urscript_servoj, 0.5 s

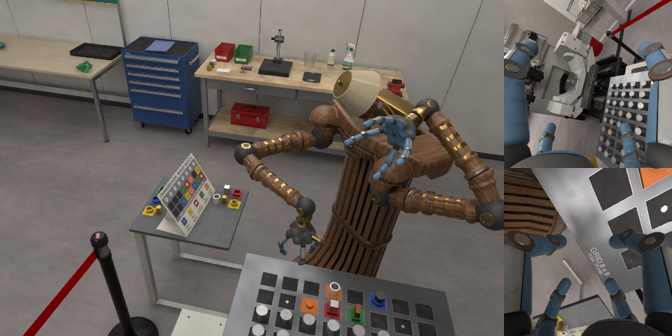R joints 4 93 -94 113 -89 86 -50, 443 169 1014, 0 -1 -100, 93 -36 1, 100, tips 0 -60 179, 59 0 179, 0 60 179, -60 0 179. L joints 98 112 1 132 -75 100 -38, 336 339 1656, 95 16 -28, 10 -97 -22, 195, tips 0 110 179, 110 0 179, 0 -110 179, -110 0 179. Torso joints 333. Base. Camera 1163 1062 2346, -37 -71 -61, -90 44 3
servoj([0.0779, 1.6239, -1.6406, 1.9726, -1.5536, 1.4932, -0.8776]) # right
rq_move(124) # right
set_thumb([0.000, -0.060, 0.179]) # right
set_index([0.059, 0.000, 0.179]) # right
set_middle([0.000, 0.060, 0.179]) # right
set_ring([-0.060, 0.000, 0.179]) # right
servoj([1.7047, 1.9488, 0.0229, 2.2983, -1.3163, 1.7462, -0.6716]) # left
rq_move(0) # left
set_thumb([0.000, 0.110, 0.179]) # left
set_index([0.110, 0.000, 0.179]) # left
set_middle([0.000, -0.110, 0.179]) # left
set_ring([-0.110, 0.000, 0.179]) # left
set_torso([0.333])
set_base([0.000, 0.000, 0.0000])

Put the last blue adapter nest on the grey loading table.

servoj([-0.2310, 1.6016, -1.6295, 1.8246, -1.5589, 1.5074, -0.9240]) # right
set_ring([-0.061, 0.000, 0.179]) # right
servoj([1.7039, 1.9461, 0.0231, 2.3057, -1.3155, 1.7444, -0.6671]) # left
set_torso([0.336])
set_base([0.000, 0.000, 0.0003])
